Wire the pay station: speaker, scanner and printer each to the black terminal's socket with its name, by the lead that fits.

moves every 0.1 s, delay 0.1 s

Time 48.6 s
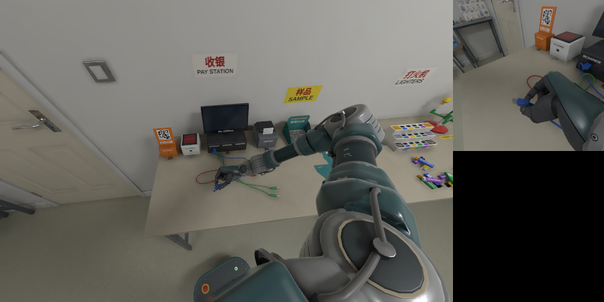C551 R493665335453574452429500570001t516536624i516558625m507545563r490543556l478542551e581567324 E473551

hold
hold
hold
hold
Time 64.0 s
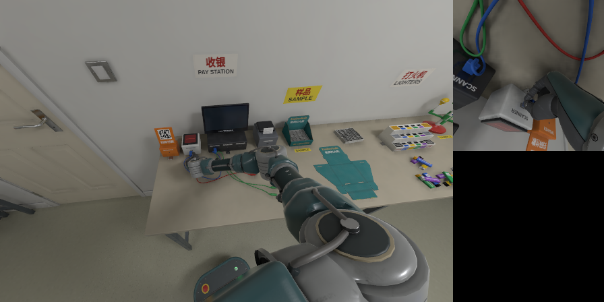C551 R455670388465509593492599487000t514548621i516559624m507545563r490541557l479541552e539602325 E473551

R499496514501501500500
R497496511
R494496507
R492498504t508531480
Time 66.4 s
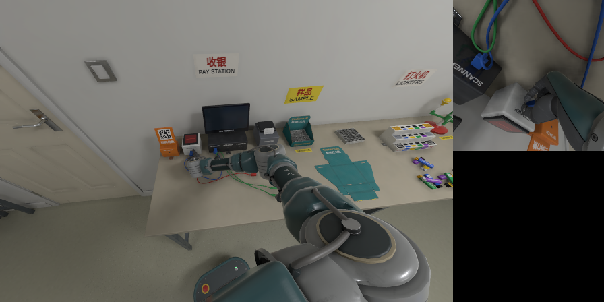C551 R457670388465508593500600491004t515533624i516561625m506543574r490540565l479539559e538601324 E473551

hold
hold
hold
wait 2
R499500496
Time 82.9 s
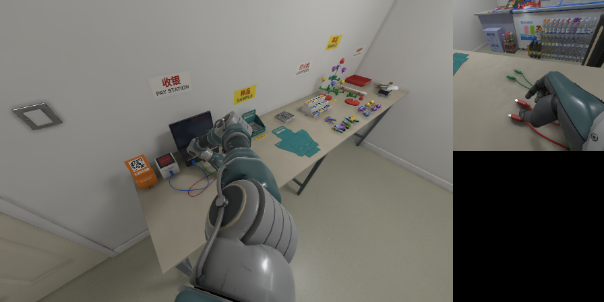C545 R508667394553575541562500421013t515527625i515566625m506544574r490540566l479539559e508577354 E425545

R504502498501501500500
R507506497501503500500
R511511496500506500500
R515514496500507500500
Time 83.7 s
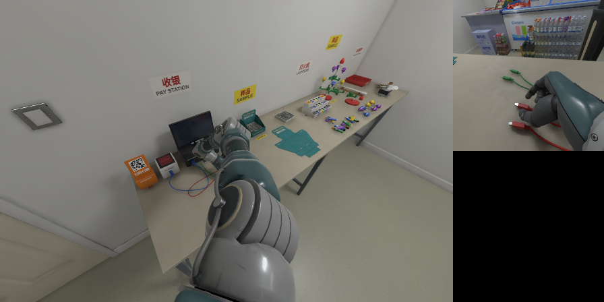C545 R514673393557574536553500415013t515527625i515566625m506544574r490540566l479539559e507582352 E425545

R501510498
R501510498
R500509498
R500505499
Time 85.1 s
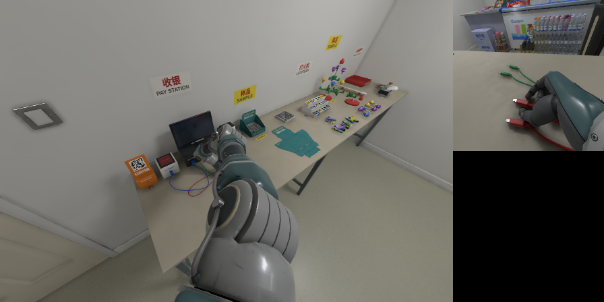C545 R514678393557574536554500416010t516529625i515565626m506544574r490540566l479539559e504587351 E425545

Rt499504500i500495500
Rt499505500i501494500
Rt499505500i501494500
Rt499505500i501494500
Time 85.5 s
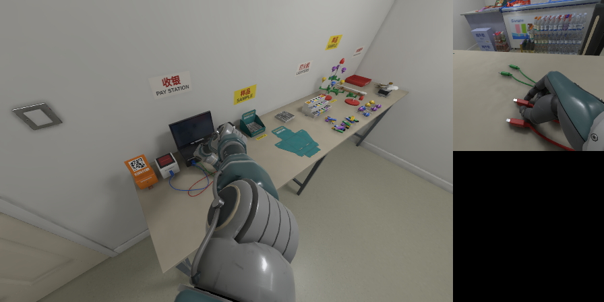C545 R514678393556574536554500416002t517534625i516558626m506544574r490540566l479539559e504587351 E425545

Rt498506500i500496500
Rt499505498i501495498
Rt499509496i501491496m500500497r500500498l500500498
Rt499509496i501490496r500500497
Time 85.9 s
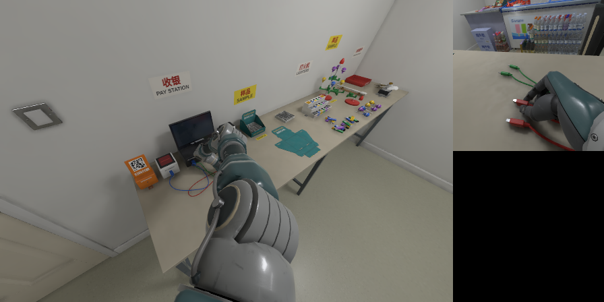C545 R514678393556574536554500416000t517535625i516556626m506544574r490540566l479539559e504586351 E425545

Rt499507498i501494498m500500497l501500497
Rt499504499i501496499m500500497r500500497
Rm500500497l500500498
Rt499506498i501494498m500500497r499501498l500501498
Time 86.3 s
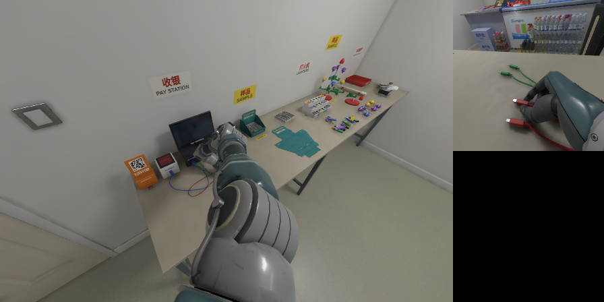C545 R514678393556574536554500416000t517535625i516556626m506544570r491540562l479539556e504587351 E425545

Rt499510497i501490496m500500497r499501498
Rt499511497i501489496m500500497r500500497l500501498
R501497498m500500497r500501497l500501498
R501494498m500500497l500501498
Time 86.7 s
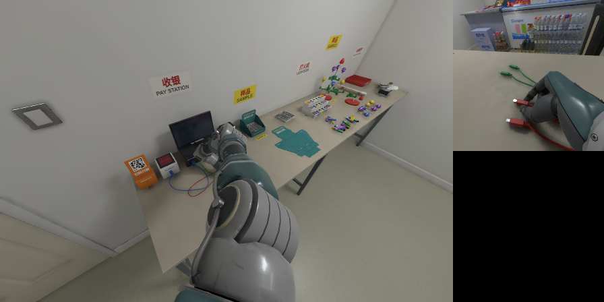C545 R514678393556574536554500416000t516535625i516555625m506544566r490541559l479541554e504587351 E425545

R501487499t501511496r500501498l500501498
R501480499i502489496m500501498r500501498
R501476499
R501476498
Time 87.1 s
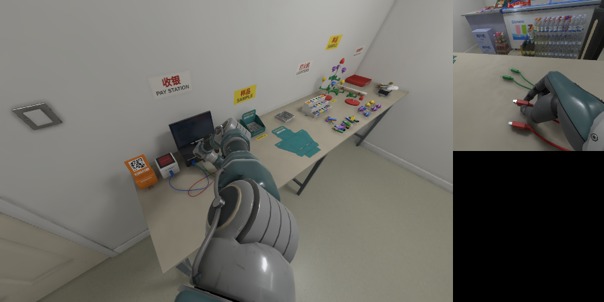C545 R514673393556574536554500416000t516536624i516555626m506545564r490542556l478542551e507582352 E425545

R501482498
R501488499
hold
hold
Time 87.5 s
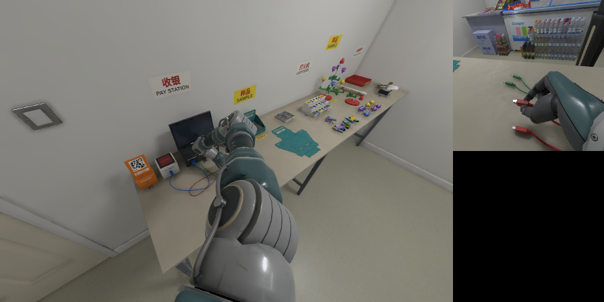C545 R514666393556574536554500416000t516536624i516555626m506545563r490542556l478542551e511576354 E425545

R501499498
hold
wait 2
B497498501
B492495503
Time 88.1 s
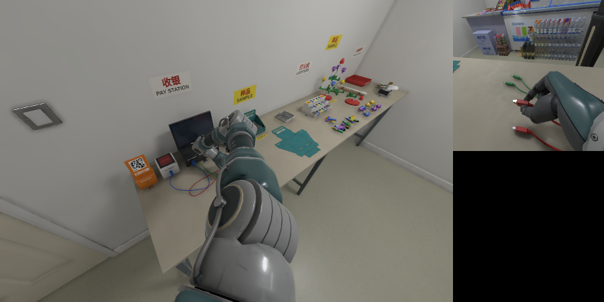C545 R514666393556574536554500416000t516536624i516555626m506545563r490542556l478542551e512576354 E425545

B485490505
B479486507
B473483510
R501499499 B469480512
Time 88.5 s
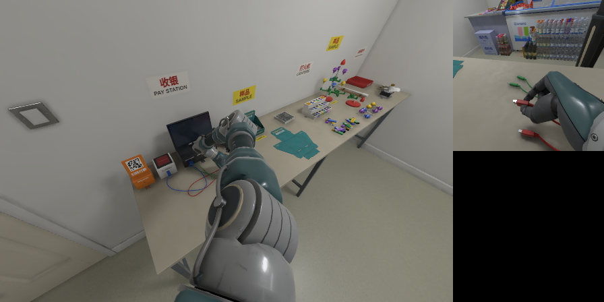C545 R515666393556574536554500416000t516536624i516555626m506545563r490542556l478542551e511576354 E425545

B464476514
B459473515
B454470517
B451467518
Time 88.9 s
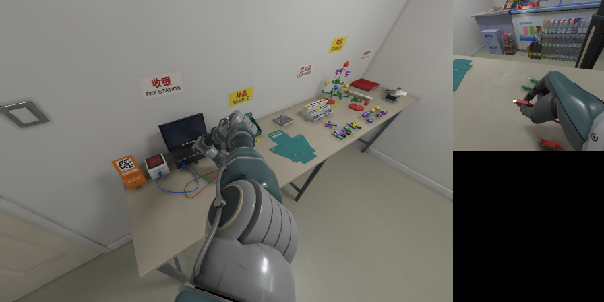C545 R515666393556574536554500416000t516536624i516555626m506545563r490542556l478542551e510576354 E425545

B448465519
B445463521
Rt502510497 B442462522
B441460523
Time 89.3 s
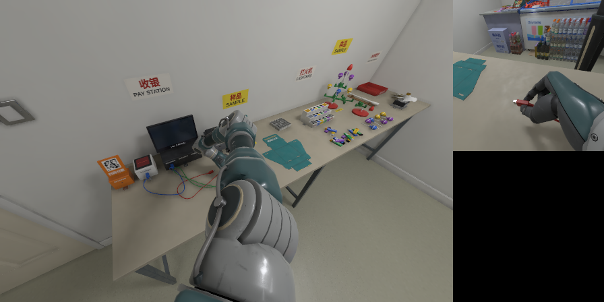C545 R514666393556574536554500416000t516536624i516555626m506545563r490542556l478542551e509576353 E425545

B440459522
B439459523
B438459523
B439459523
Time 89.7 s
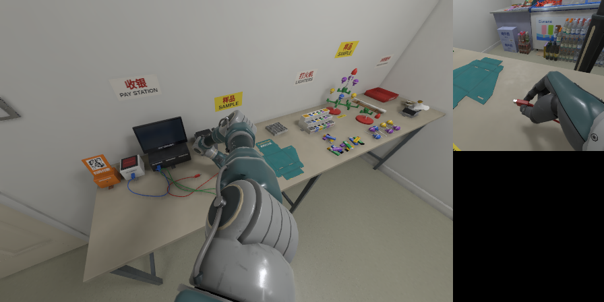C545 R514666393556574536554500416000t517536624i516555626m506545563r490542556l478542551e509576353 E425545

B440460522
B442461522
B444462521
B447464520
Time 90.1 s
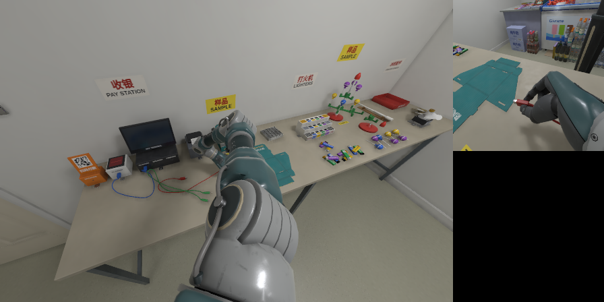C545 R514666393556574536554500416000t517536624i516555626m506545563r490542556l478542551e509576353 E425545

B450467519
B454470518
B458472516
B462475514
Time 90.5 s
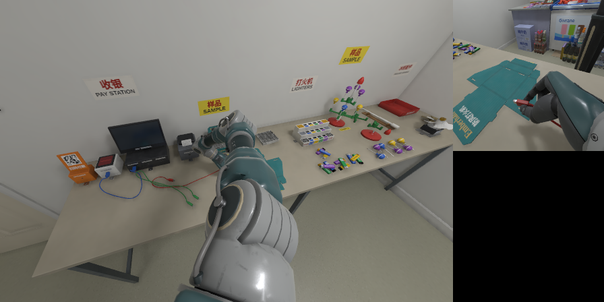C545 R514666393556574536554500416000t517536624i516555626m506545563r490542556l478542551e509576353 E425545

B467479512
B472482510
B478486508
B484489506
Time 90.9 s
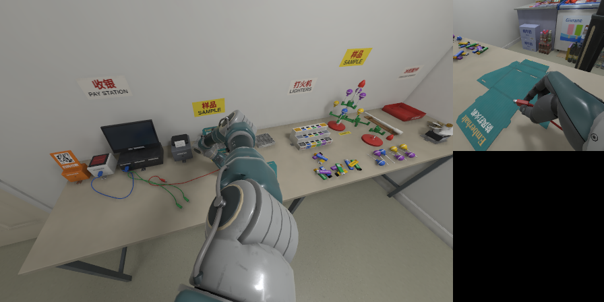C545 R514666393556574536554500416000t517536624i516555626m506545563r490542556l478542551e510576354 E425545

B490494504
B496497502
hold
hold
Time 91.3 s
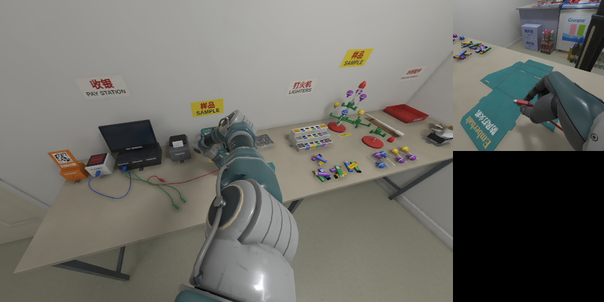C545 R514666393556574536554500416000t517536624i516555626m506545563r490542556l478542551e511576354 E425545

hold
hold
hold
E507500
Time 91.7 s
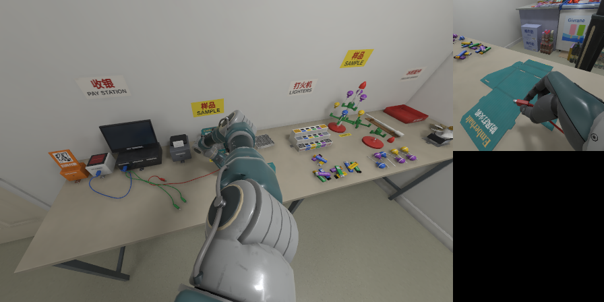C545 R514666393556574536554500416000t517536624i516555626m506545563r490542556l478542551e511576354 E425545

E529500
E561500
E591500
E606500
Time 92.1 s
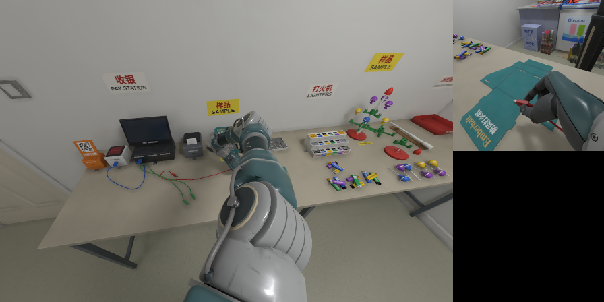C545 R537666389561574527541500409000t517536624i516555626m506545563r490542556l478542551e529576352 E433545

E599500
E572500
hold
hold
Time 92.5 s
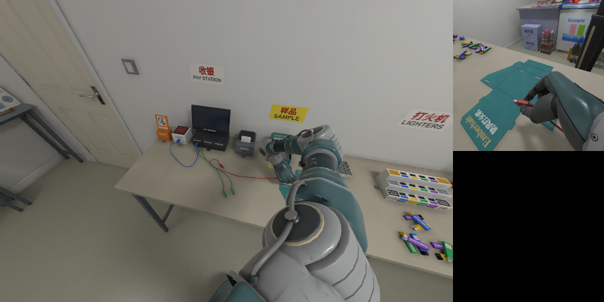C545 R594666364567574502503500400000t517536624i516555626m506545563r490542556l478542551e572576332 E455545

hold
hold
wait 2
R499499499
R495498499502499501500
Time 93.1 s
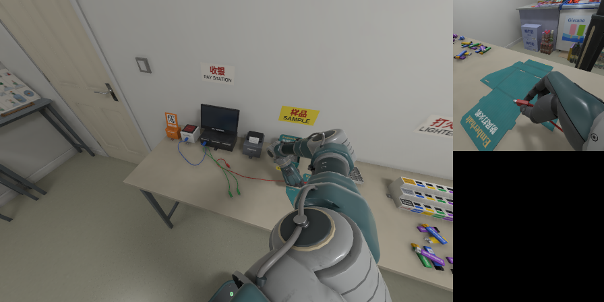C545 R598666361567574500500500400000t517536624i516555626m506545563r490542556l478542551e575576330 E458545

R488496501504498503500
R477493503508495505500
R467491505512493507500
R458489507516492510500
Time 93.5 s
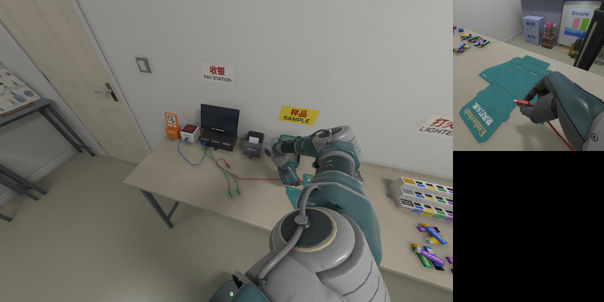C545 R591664363563577510505508400000t517536624i516555626m506545563r490542556l478542551e578573329 E458545

R452488509518491511500t502513496i502487495
R450489511519490512500t502512497i502488496
R449491512519489512500t502510497i502489496
R450493514519489512500t501511497i502488496
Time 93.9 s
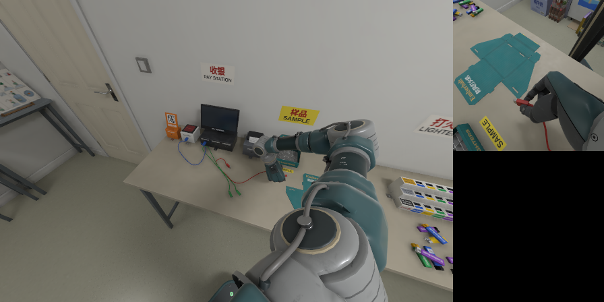C545 R570660369547580538514536408000t517536624i516555626m506545563r490542556l478542551e583566327 E458545

R450495515519489512500t501510497i502489496
R451497516519489512500t501511496i502488495
R451499517519489512500t500510497i501489496
R451502519519489512500t501513496i502487495
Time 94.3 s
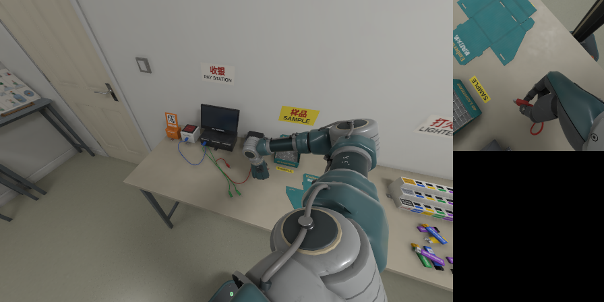C545 R548658377525571566520563424000t518536624i516555625m506545563r490542556l478542551e583565326 E458545

R452504521519490512500t501515495i503485494
R453506522519490512500t501517494i503483493
R454508523519489512500t501519493i503480492e485513508
R455510525519489512500t502521491i504478490
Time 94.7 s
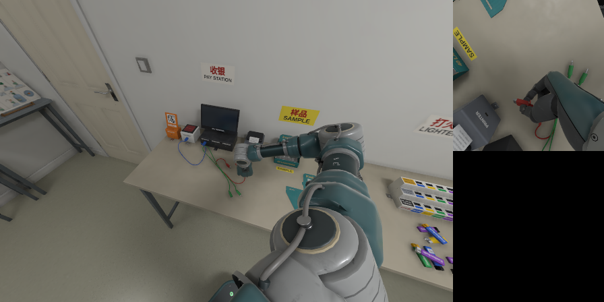C545 R527660388503553585516584448000t517536624i516555625m506545563r490542556l478542551e579570329 E458545

R456512526519489511500t502522491
R457514527518490511500
R458514527518490511500
R462513525517491510500
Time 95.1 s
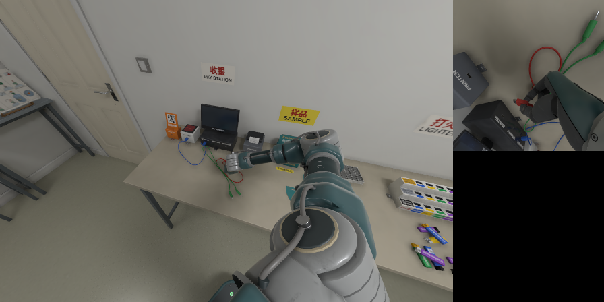C545 R507664400483527595507596474000t518536624i516555626m506545563r490542556l478542551e571578332 E458545

R468512520514492508500
R479509514510494505500
R488505509506496503500
R496502504
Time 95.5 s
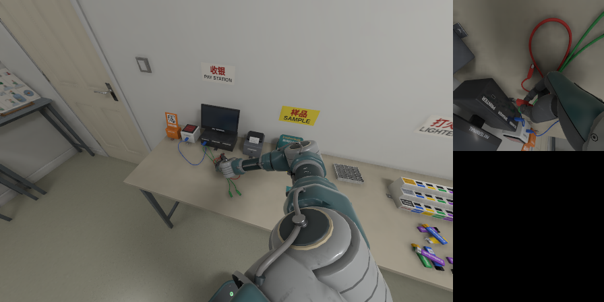C545 R495668408471507596499600492000t518536624i516555626m506545563r490542556l478542551e562588333 E458545

Rt500515494i503484493m500500499r499501499l500500499
Rt500510497i502490496
hold
hold
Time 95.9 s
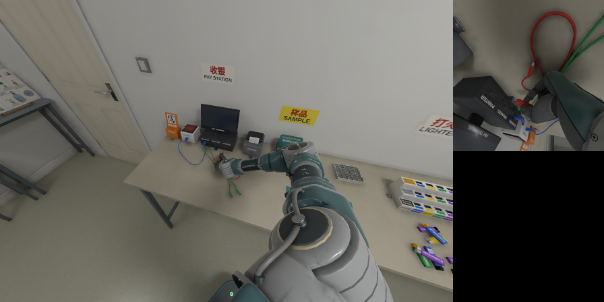C545 R494668409470506595498600493000t517536624i516555625m506545562r490543555l478542550e561590332 E458545

hold
R500499499
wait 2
R502499503
R504500508t500510497
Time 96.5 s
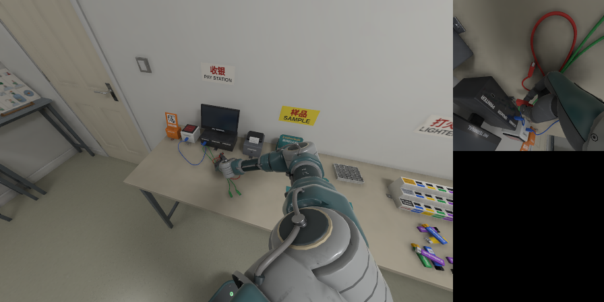C545 R494668409471506595498600493000t517536624i517555625m506545562r489543555l478542550e561590333 E458545

R507502515t500509498i501491497
R509503521
R511504525
R511504524t500508497m500500501r500500501l501500501
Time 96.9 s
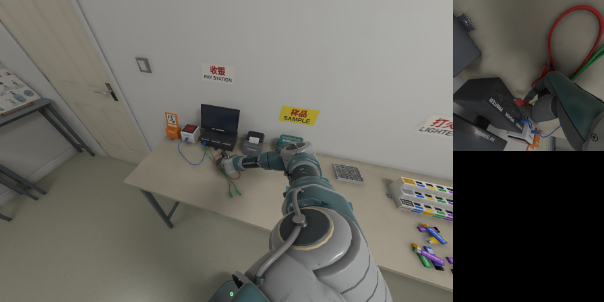C545 R497669417471506595498600493000t517536625i516555626m506545562r489543555l478542550e559590333 E458545

R509503517
R505503511500499500500t500510497i502489496
R502501505t500512496i502488495
Rt500513496i502486495
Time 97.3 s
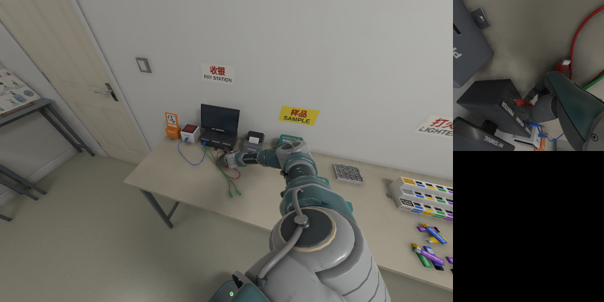C545 R501670425470507595498600492000t517535625i516555626m506545563r490543556l478542551e556590334 E458545

Rr500500499
Ri502488495m500500499
hold
hold
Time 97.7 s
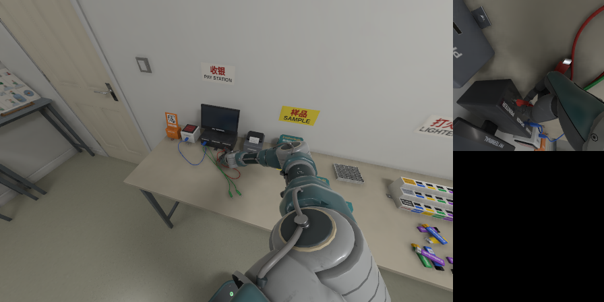C545 R501670425470507595498600492000t517535625i516555625m506545563r490543556l478542551e556591334 E458545

R501500499
R501501500501501499500
R501501500i502487495
R500501501t501515495i503485495
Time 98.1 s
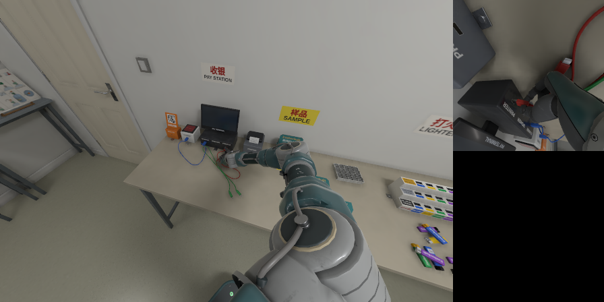C545 R501671425471507595499600492000t517536624i516555625m506545562r490543556l478542551e556591334 E458545

R501501501t501517494i503484494
R499500501t501512496i502488495
R498500501
R498499501t501514495i502486494
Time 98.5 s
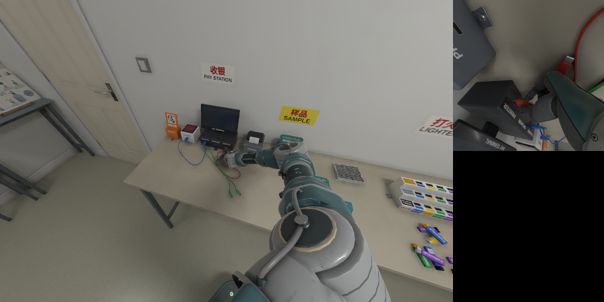C545 R501671426471507595499600493000t517536624i517555625m506545562r490543556l478542551e555591334 E458545

R498499501t501512496i502488496
R497499502
R497499502
Ri502487495
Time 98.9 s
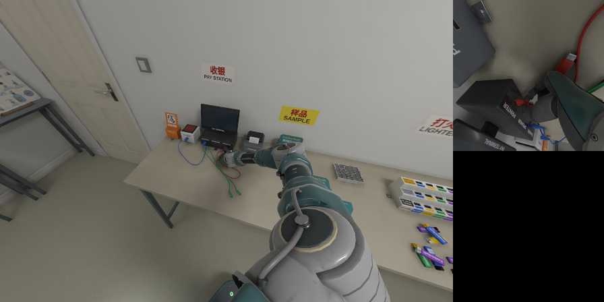C545 R500672427471507595499600493000t517536624i517555626m506545562r490543556l478542551e553592334 E458545

R501498500t501507498i501491497
R503498500m500500501
R505498500500500501500
R507498499t501510497i501490496
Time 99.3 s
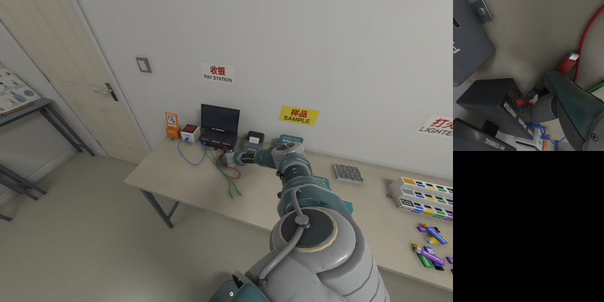C545 R500671428471507595499600493000t516536624i516555626m506545563r490543556l478542551e553592335 E458545

R508498499t501511496i502488495
R508498499500501500500t502513496i502486495
R506498501500501501500t503514495i503485494
Rt503516494i503483493
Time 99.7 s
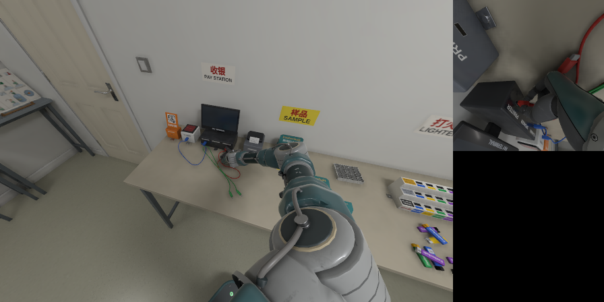C545 R503671427471507596498600492000t516536624i516555626m506545563r490543556l478542551e555591334 E458545

R501499500t503517494
Ri503483493m500500499
hold
R500498500500500500500
